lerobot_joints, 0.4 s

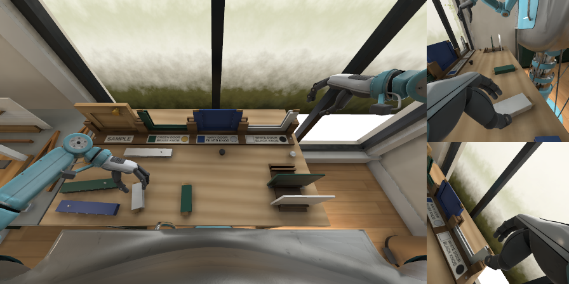R joints 25 64 -3 119 68 -69 8, 485 -336 259, 19 8 -98, 91 37 20, 43, tips 15 18 124, 23 76 125, 6 76 125. L joints 11 55 -20 96 101 -87 -51, 287 292 38, -51 -15 -85, -27 96 -1, 47, tips 15 -16 124, 23 -78 126, 7 -78 125. Torso joints 329. Base. Head 0 56. Camera 132 0 572, 56 0 -83, 0 -100 0
{"right_j1.pos": 25.3, "right_j2.pos": 63.6, "right_j3.pos": -2.8, "right_j4.pos": 119.5, "right_j5.pos": 68.4, "right_j6.pos": -68.8, "right_j7.pos": 8.4, "right_grip.pos": 45, "right_thumb_x.pos": 14.7, "right_thumb_y.pos": 17.5, "right_thumb_z.pos": 124.5, "right_index_x.pos": 23.3, "right_index_y.pos": 75.5, "right_index_z.pos": 125.4, "right_middle_x.pos": 6.3, "right_middle_y.pos": 76.1, "right_middle_z.pos": 125.2, "left_j1.pos": 11.3, "left_j2.pos": 54.9, "left_j3.pos": -20.2, "left_j4.pos": 96.1, "left_j5.pos": 101.2, "left_j6.pos": -86.6, "left_j7.pos": -51.5, "left_grip.pos": 49, "left_thumb_x.pos": 15.0, "left_thumb_y.pos": -15.8, "left_thumb_z.pos": 124.2, "left_index_x.pos": 23.5, "left_index_y.pos": -78.4, "left_index_z.pos": 125.8, "left_middle_x.pos": 6.5, "left_middle_y.pos": -78.1, "left_middle_z.pos": 125.4, "t1.pos": 328.6, "forward.pos": 0.0, "left.pos": 0.0, "turn_left.pos": 0.0, "pan.pos": 0.0, "tilt.pos": 56.0}

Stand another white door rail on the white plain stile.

{"right_j1.pos": 25.2, "right_j2.pos": 63.6, "right_j3.pos": -2.8, "right_j4.pos": 119.5, "right_j5.pos": 68.4, "right_j6.pos": -68.7, "right_j7.pos": 8.4, "right_grip.pos": 45, "right_thumb_x.pos": 14.8, "right_thumb_y.pos": 17.3, "right_thumb_z.pos": 124.5, "right_index_x.pos": 23.3, "right_index_y.pos": 75.4, "right_index_z.pos": 125.4, "right_middle_x.pos": 6.2, "right_middle_y.pos": 76.2, "right_middle_z.pos": 125.2, "left_j1.pos": 11.6, "left_j2.pos": 53.0, "left_j3.pos": -21.5, "left_j4.pos": 92.9, "left_j5.pos": 99.5, "left_j6.pos": -86.0, "left_j7.pos": -54.1, "left_grip.pos": 38, "left_thumb_x.pos": 15.0, "left_thumb_y.pos": -21.0, "left_thumb_z.pos": 124.2, "left_index_x.pos": 23.5, "left_index_y.pos": -70.5, "left_index_z.pos": 125.8, "left_middle_x.pos": 6.5, "left_middle_y.pos": -71.8, "left_middle_z.pos": 125.4, "t1.pos": 328.7, "forward.pos": 0.0, "left.pos": 0.2, "turn_left.pos": 0.0, "pan.pos": 0.0, "tilt.pos": 56.1}
